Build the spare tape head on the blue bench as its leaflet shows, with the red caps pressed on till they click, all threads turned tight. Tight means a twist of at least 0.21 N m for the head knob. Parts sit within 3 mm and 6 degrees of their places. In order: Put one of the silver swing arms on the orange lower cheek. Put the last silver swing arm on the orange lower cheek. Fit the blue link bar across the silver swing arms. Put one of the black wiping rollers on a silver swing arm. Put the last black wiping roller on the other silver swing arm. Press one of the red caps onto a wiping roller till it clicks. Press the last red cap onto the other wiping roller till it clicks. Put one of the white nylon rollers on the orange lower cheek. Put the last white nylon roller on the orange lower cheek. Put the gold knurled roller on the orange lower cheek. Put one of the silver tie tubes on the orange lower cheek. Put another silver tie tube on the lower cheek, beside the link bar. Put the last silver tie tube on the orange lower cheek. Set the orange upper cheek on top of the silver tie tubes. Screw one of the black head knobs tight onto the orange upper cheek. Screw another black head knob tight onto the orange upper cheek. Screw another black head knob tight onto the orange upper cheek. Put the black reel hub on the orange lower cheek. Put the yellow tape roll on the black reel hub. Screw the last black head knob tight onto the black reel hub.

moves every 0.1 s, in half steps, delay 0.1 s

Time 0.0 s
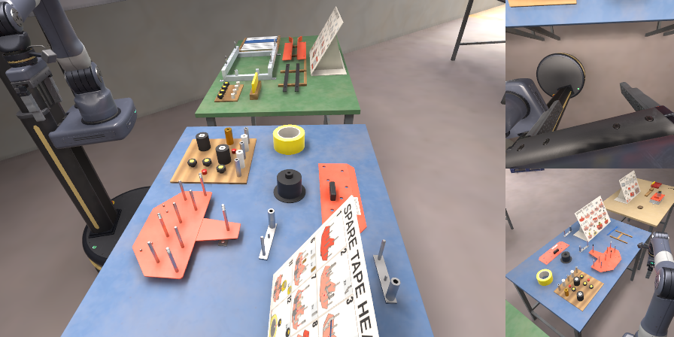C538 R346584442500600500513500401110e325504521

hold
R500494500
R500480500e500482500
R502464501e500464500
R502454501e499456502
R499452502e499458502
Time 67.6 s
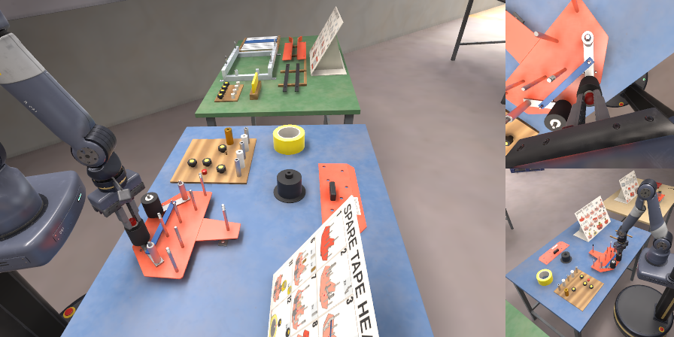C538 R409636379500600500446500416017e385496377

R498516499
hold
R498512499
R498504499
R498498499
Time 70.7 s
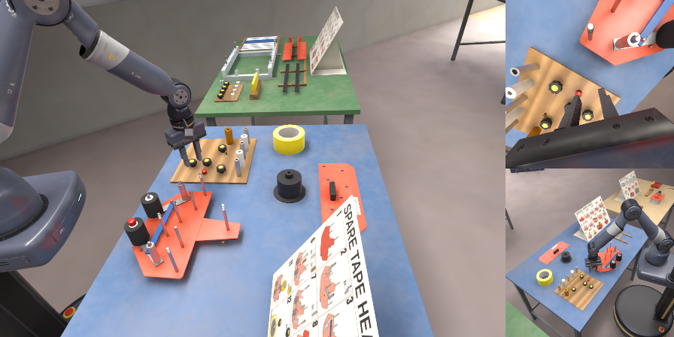C538 R437639445499600499423499436034e395514414

R513536527503504499500
R504516509
R500502500501500498500
hold
hold
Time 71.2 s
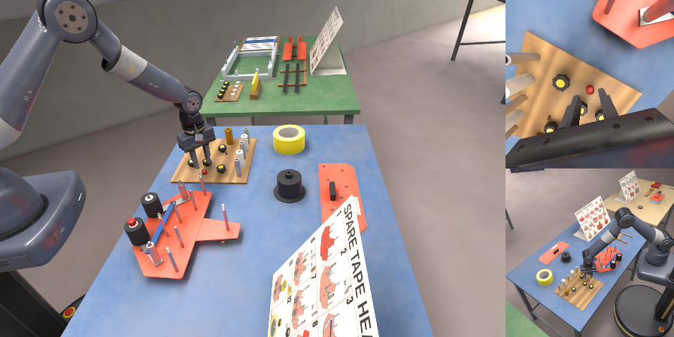C538 R440648452500600500421500439034e399523420

hold
hold
R497496496
hold
R499498497
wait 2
R499522497
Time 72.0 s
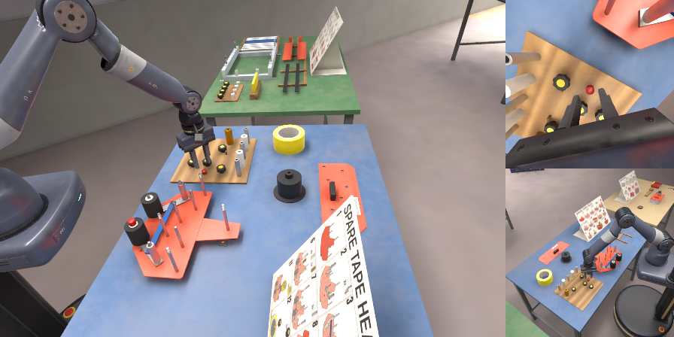C538 R440648452500600500421500439034e399522419

R499542497
R498544499
R498532499
R499516497
R499502497
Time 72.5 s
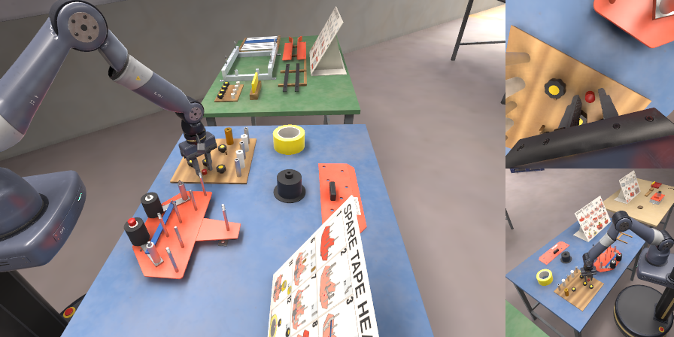C538 R440656452500600500421500439034e402528422

hold
R498498499500500500466
hold
hold
hold
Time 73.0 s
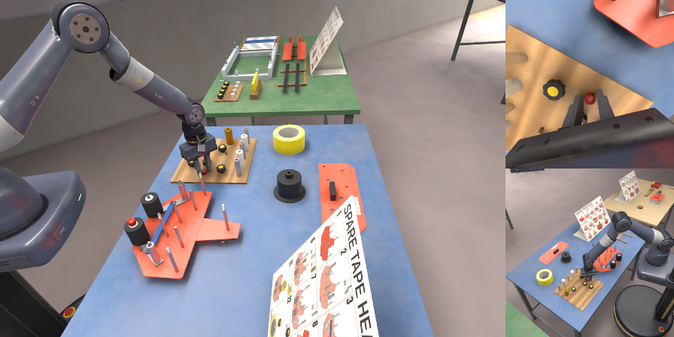C538 R440657452500600500421500439022e402529422

hold
hold
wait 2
R497468496
R496438491
R483432468500494500500
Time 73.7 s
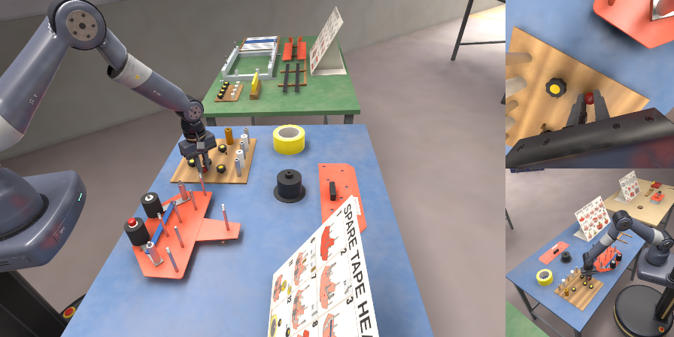C538 R440652452500600500421500439017e401527421

R467442444500488500500
R455452426500486500500
R453462418500484500500
R451468417499484502500
R450470415499484502500
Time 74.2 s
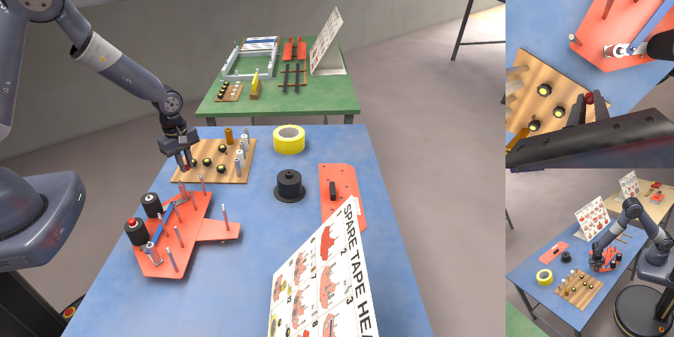C538 R430639435500600501429501430017e393510410

R450468415500482500500
R450468415500482500500
R450470415497484501500
R451474417497484501500
R460480431500486500500
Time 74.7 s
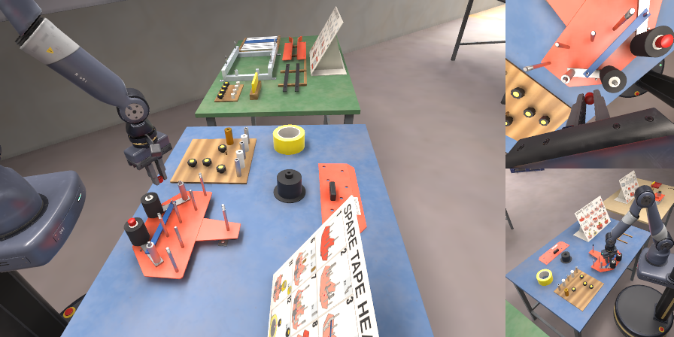C538 R417631412500600500441500419017e383498396

R470484446500490500500
R484492471
R494498490
hold
hold
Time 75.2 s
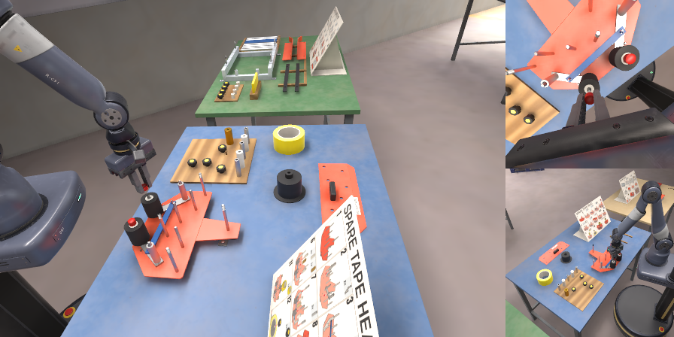C538 R412628403500600500446500416017e377493388

hold
hold
R502500501
hold
R500500500
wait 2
R498514499
R498526499
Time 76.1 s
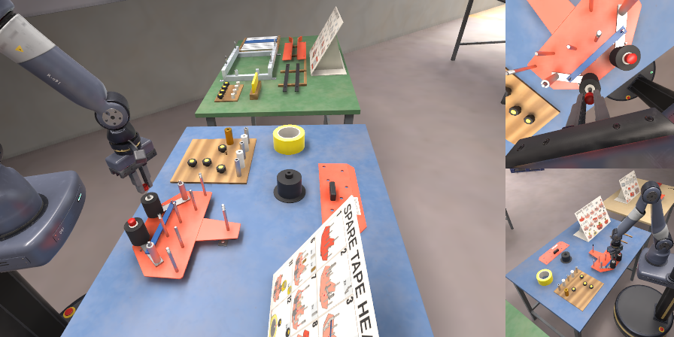C538 R412629403500600500446500416017e377493389

R498526499
R498520499
R498516499
R500512500
R500512500
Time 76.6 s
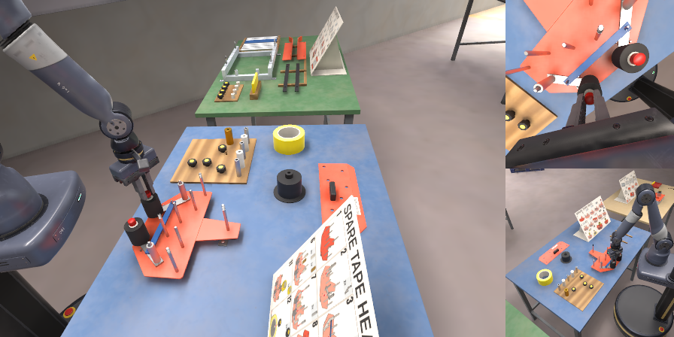C538 R412635403500600500446500416017e383497391

R498512499
R498512499
R500514500
hold
hold
